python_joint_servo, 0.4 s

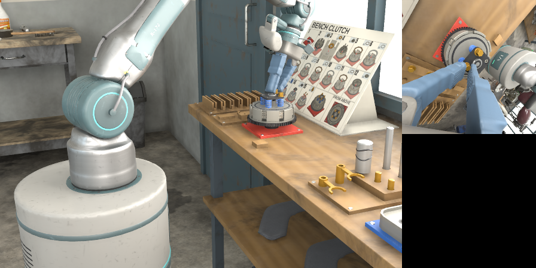R joints -8 38 76 -2 91 -95, 563 67 105, -42 -10 -90, -88 -21 43, 8. Torso joints 84. Base. Camera -291 -1059 437, 46 83 -31, 87 -49 -3
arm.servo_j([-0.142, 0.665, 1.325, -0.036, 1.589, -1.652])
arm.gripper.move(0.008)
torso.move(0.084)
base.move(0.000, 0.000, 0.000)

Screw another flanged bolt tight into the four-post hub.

arm.servo_j([-0.100, 0.669, 1.338, 0.055, 1.565, -1.483])
arm.gripper.move(0.000)
